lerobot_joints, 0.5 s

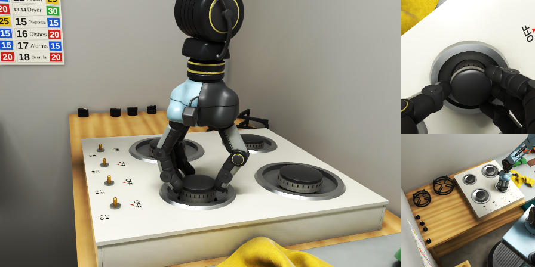R joints 50 34 24 126 -27 24 -130, 511 -248 89, 3 3 -100, -57 82 1, 59, tips 0 -37 175, 30 32 177, 0 45 178, -30 30 177. Torso joints 588. Camera 110 -737 365, 60 74 -30, 78 -62 4
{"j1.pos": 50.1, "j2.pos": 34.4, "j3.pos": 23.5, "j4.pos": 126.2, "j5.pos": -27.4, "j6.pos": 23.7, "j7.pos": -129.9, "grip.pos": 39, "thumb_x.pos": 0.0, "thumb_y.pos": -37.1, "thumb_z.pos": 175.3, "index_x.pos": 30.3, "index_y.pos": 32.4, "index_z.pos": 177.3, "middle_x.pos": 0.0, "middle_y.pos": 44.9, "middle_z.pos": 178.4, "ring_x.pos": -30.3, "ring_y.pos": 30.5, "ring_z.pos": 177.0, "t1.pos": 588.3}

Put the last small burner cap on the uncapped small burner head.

{"j1.pos": 51.1, "j2.pos": 32.7, "j3.pos": 24.8, "j4.pos": 126.8, "j5.pos": -26.5, "j6.pos": 24.7, "j7.pos": -130.4, "grip.pos": 45, "thumb_x.pos": 0.0, "thumb_y.pos": -43.2, "thumb_z.pos": 175.3, "index_x.pos": 30.3, "index_y.pos": 39.5, "index_z.pos": 177.2, "middle_x.pos": 0.0, "middle_y.pos": 50.2, "middle_z.pos": 178.4, "ring_x.pos": -30.3, "ring_y.pos": 38.3, "ring_z.pos": 177.0, "t1.pos": 588.3}
